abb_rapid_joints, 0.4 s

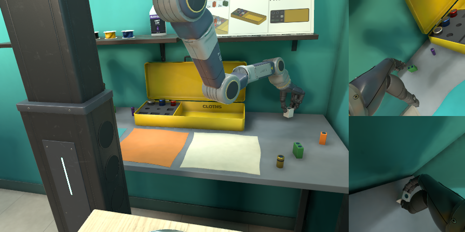R joints 32 36 2 52 -17 -50 24, 555 -553 52, 4 -5 -100, 61 -79 6, 23, tips 15 28 124, 23 65 126, 6 66 125, -10 42 56, -22 41 51. L joints 3 10 30 102 22 -85 -46, 448 313 117, 0 0 -100, -96 27 0, 96, tips 15 12 123, 21 -106 124, 4 -106 125, -13 -107 122, -28 -104 102. Torso joints 600. Base. Camera -551 -370 480, 88 27 -39, 26 -96 -6
T_ROB_R: MoveAbsJ [32.3,35.7,2.0,52.1,-16.5,-49.7,24.3], vmax, fine, tool0;
T_ROB_R: g_MoveTo 22.8;
T_ROB_R: Set_thumb [14.7,27.5,124.0];
T_ROB_R: Set_index [23.4,64.9,125.7];
T_ROB_R: Set_middle [5.9,65.7,125.0];
T_ROB_R: Set_ring [-9.6,41.8,56.0];
T_ROB_R: Set_little [-21.8,41.5,50.9];
T_ROB_L: MoveAbsJ [2.8,10.0,30.4,101.7,22.4,-85.3,-46.3], vmax, fine, tool0;
T_ROB_L: g_MoveTo 96.0;
T_ROB_L: Set_thumb [15.0,12.0,123.1];
T_ROB_L: Set_index [21.1,-105.7,124.2];
T_ROB_L: Set_middle [4.0,-106.2,125.3];
T_ROB_L: Set_ring [-12.5,-106.9,121.5];
T_ROB_L: Set_little [-28.1,-104.4,102.2];
Set_torso [600.0];
Set_base [0.0,0.0,0.0];

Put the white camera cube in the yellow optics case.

T_ROB_R: MoveAbsJ [34.0,26.1,2.1,73.5,-9.4,-59.3,12.6], vmax, fine, tool0;
T_ROB_R: g_MoveTo 8.1;
T_ROB_R: Set_thumb [17.0,46.6,118.0];
T_ROB_R: Set_index [22.4,52.9,121.7];
T_ROB_R: Set_middle [6.1,57.5,121.1];
T_ROB_R: Set_ring [-10.6,42.8,55.2];
T_ROB_R: Set_little [-21.4,41.1,51.6];
T_ROB_L: MoveAbsJ [2.8,10.0,30.4,101.8,22.4,-85.3,-46.3], vmax, fine, tool0;
Set_base [0.1,0.1,0.0];
